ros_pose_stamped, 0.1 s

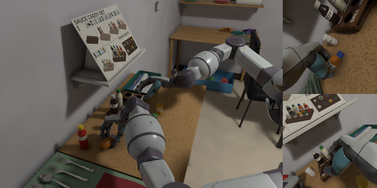R 831 -131 149, 57 63 -53, 74 -67 1, 63, tips 22 16 153, 30 99 155, 6 100 155. L 898 142 25, 15 39 -91, -93 36 0, 36, tips 21 -27 153, 30 -82 155, 6 -85 154. Base. Camera 487 792 768, 30 -79 -53, -94 -35 0
right_pose: {position: {x: 0.8309, y: -0.1308, z: 0.1495}, orientation: {x: -0.797, y: -0.356, z: -0.446, w: 0.195}}
right_gripper: {position: 0.0627}
right_thumb: {thumb_x: 0.0217, thumb_y: 0.0164, thumb_z: 0.1528}
right_index: {index_x: 0.0297, index_y: 0.0992, index_z: 0.1548}
right_middle: {middle_x: 0.0061, middle_y: 0.0998, middle_z: 0.1547}
left_pose: {position: {x: 0.8976, y: 0.1416, z: 0.0245}, orientation: {x: -0.554, y: 0.805, z: 0.122, w: 0.177}}
left_gripper: {position: 0.0365}
left_thumb: {thumb_x: 0.0214, thumb_y: -0.0267, thumb_z: 0.1533}
left_index: {index_x: 0.0298, index_y: -0.0825, index_z: 0.1549}
left_middle: {middle_x: 0.0062, middle_y: -0.0846, middle_z: 0.1543}
base: {forward: 0.0000, left: 0.0000, turn_left: 0.000}

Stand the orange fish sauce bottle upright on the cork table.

right_pose: {position: {x: 0.8310, y: -0.1308, z: 0.1493}, orientation: {x: -0.797, y: -0.356, z: -0.446, w: 0.195}}
right_gripper: {position: 0.0632}
right_thumb: {thumb_x: 0.0218, thumb_y: 0.0162, thumb_z: 0.1528}
right_index: {index_x: 0.0297, index_y: 0.0994, index_z: 0.1548}
right_middle: {middle_x: 0.0061, middle_y: 0.0999, middle_z: 0.1547}
left_pose: {position: {x: 0.8977, y: 0.1417, z: 0.0254}, orientation: {x: -0.553, y: 0.805, z: 0.123, w: 0.176}}
left_gripper: {position: 0.0210}
left_thumb: {thumb_x: 0.0225, thumb_y: -0.0407, thumb_z: 0.1502}
left_index: {index_x: 0.0299, index_y: -0.0724, index_z: 0.1528}
left_middle: {middle_x: 0.0060, middle_y: -0.0803, middle_z: 0.1531}
base: {forward: 0.0000, left: -0.0001, turn_left: 0.000}
